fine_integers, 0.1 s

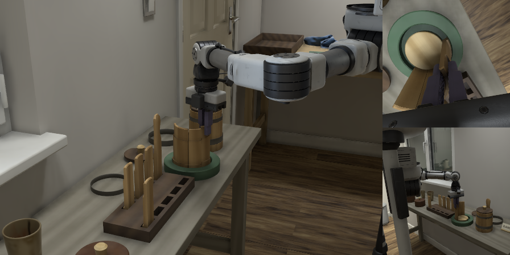R 650 81 137, 1 0 -100, -94 33 -1, 8. Base. Camera 229 1261 613, 34 -87 -35, -93 -37 0
65047,8084,13730,-18177,25575,-104,801,0,0,0

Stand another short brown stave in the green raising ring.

65066,8070,13287,-18284,25490,-125,2601,-17,-4,0
